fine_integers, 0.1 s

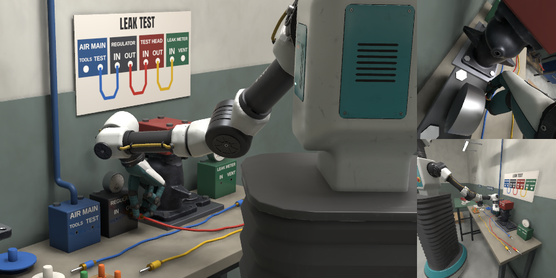R 350 -600 854, 14 21 -97, -76 -60 -25, 7, tips 12 35 124, 24 57 127, 5 57 127, -10 43 56, -22 42 51. Base. Camera 230 1004 1411, -3 -97 -22, -100 3 1
34994,-59975,85447,-26040,12408,-576,656,1175,3541,12438,2395,5699,12715,544,5695,12651,-1027,4255,5615,-2227,4202,5124,0,0,0

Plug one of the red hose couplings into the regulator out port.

36372,-60780,85861,-26094,12310,-831,0,2274,8440,9457,1712,2656,11167,446,3115,11055,-1059,4203,5592,-2191,4209,5124,0,0,0
